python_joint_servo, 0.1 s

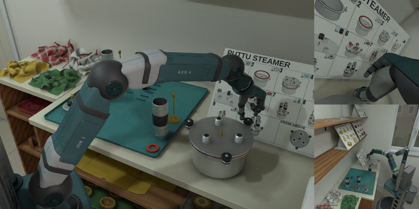R joints 2 28 75 40 0, 717 -12 137, -1 0 -100, 100 -4 -1, 23, tips 18 19 125, 15 71 125, 6 43 74. Torso joints 474. Base. Camera 60 -690 781, 35 75 -56, 90 -43 -2
arm.servo_j([0.042, 0.485, 1.315, 0.704, 0.000])
arm.gripper.move(0.023)
arm.move_thumb(0.018, 0.019, 0.125)
arm.move_index(0.015, 0.071, 0.125)
arm.move_middle(0.006, 0.043, 0.074)
torso.move(0.474)
base.move(0.000, 0.000, 0.000)

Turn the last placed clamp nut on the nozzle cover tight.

arm.servo_j([0.038, 0.386, 1.464, 0.645, 0.001])
arm.gripper.move(0.015)
arm.move_thumb(0.019, 0.026, 0.124)
arm.move_index(0.015, 0.070, 0.125)
arm.move_middle(0.006, 0.043, 0.075)
